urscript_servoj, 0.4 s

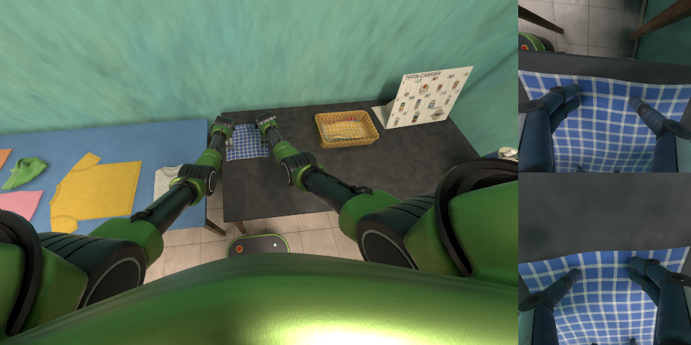R joints -12 38 39 -13 -39 -161, 724 -97 17, -1 0 -100, -100 0 1, 69, tips 0 -43 145, 12 44 146, -12 42 146. L joints -12 38 40 -12 -39 -161, 722 99 17, -1 0 -100, 100 0 -1, 69, tips 0 43 145, 12 -43 146, -12 -43 146. Torso joints 683. Base. Camera 93 -7 867, 43 -5 -90, -11 -99 0
servoj([-0.2129, 0.6698, 0.6736, -0.2230, -0.6755, -2.8014]) # right
rq_move(116) # right
set_thumb([0.000, -0.043, 0.145]) # right
set_index([0.012, 0.044, 0.146]) # right
set_middle([-0.012, 0.042, 0.146]) # right
servoj([-0.2109, 0.6561, 0.6985, -0.2150, -0.6860, -2.8135]) # left
rq_move(115) # left
set_thumb([0.000, 0.043, 0.145]) # left
set_index([0.012, -0.043, 0.146]) # left
set_middle([-0.012, -0.043, 0.146]) # left
set_torso([0.683])
set_base([0.000, 0.000, 0.0000])

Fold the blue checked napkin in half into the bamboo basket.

servoj([-0.2111, 0.6722, 0.6626, -0.2158, -0.6745, -2.8056]) # right
rq_move(166) # right
set_thumb([0.000, -0.031, 0.145]) # right
set_index([0.012, 0.032, 0.146]) # right
set_middle([-0.012, 0.029, 0.146]) # right
servoj([-0.2102, 0.6643, 0.6746, -0.2122, -0.6795, -2.8139]) # left
rq_move(164) # left
set_thumb([0.000, 0.031, 0.145]) # left
set_index([0.012, -0.031, 0.146]) # left
set_middle([-0.012, -0.031, 0.146]) # left
set_base([0.000, 0.000, 0.0003])
